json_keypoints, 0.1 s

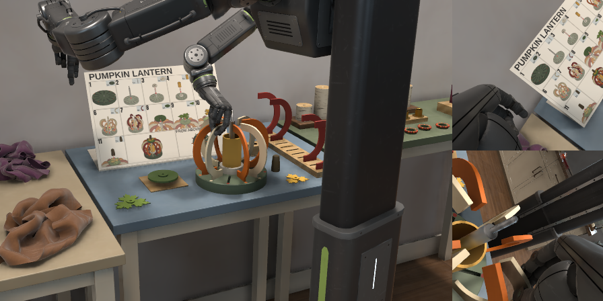R 335 53 967, -7 28 -96, -97 -26 -1, 2, tips 13 32 105, 20 47 105, 6 46 106, -9 36 47, -18 35 43. L 574 334 1111, 0 0 -100, -82 57 0, 45, tips 13 0 104, 13 -79 105, 6 -37 62, -8 -34 55, -18 -32 50. Base. Camera -823 1020 1472, 71 -61 -35, -65 -76 1
{"right": {"points": [343.6, 19.7, 1082.3, 345.9, 55.9, 967.4, 325.1, 50.3, 967.3], "thumb": [12.9, 32.1, 104.7], "index": [20.3, 46.5, 104.7], "middle": [6.2, 45.9, 105.6], "ring": [-8.6, 35.9, 46.8], "little": [-18.1, 35.0, 42.7]}, "left": {"points": [573.6, 334.9, 1230.5, 547.0, 353.2, 1110.4, 600.6, 315.8, 1110.6], "thumb": [13.0, 0.4, 104.4], "index": [12.6, -78.6, 105.5], "middle": [5.6, -36.6, 62.5], "ring": [-8.0, -33.7, 55.3], "little": [-17.7, -32.4, 49.6]}, "base": [0.0, 0.0, 0.000]}

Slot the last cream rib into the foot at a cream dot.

{"right": {"points": [344.5, 17.2, 1079.9, 346.0, 53.1, 965.0, 326.7, 47.9, 964.8], "thumb": [13.4, 44.1, 100.7], "index": [19.1, 41.5, 102.7], "middle": [5.2, 39.3, 102.5], "ring": [-8.9, 35.3, 47.4], "little": [-17.7, 35.0, 42.7]}, "left": {"points": [573.6, 334.9, 1230.5, 546.9, 353.3, 1110.4, 600.7, 315.7, 1110.6], "thumb": [13.0, 0.3, 104.5], "index": [12.6, -78.5, 105.4], "middle": [5.6, -36.6, 62.6], "ring": [-8.0, -33.6, 55.4], "little": [-17.3, -32.5, 48.8]}}
